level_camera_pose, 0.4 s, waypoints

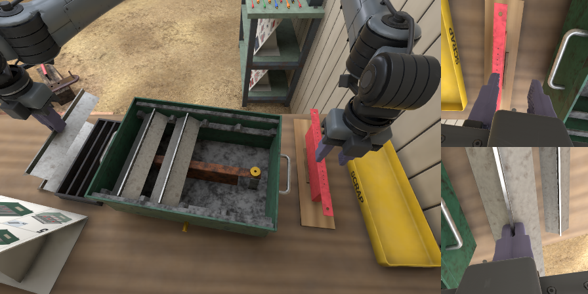R -408 435 328, 1 100 0, -98 1 18, 4. L 234 422 229, 0 100 0, -98 0 18, 38. Base. Camera 640, -1 86 51, 100 1 0
R398609332501600500402501518004 L558605307500600500402500518038 B500500500

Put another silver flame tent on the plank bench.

R374634339500600500402500518000
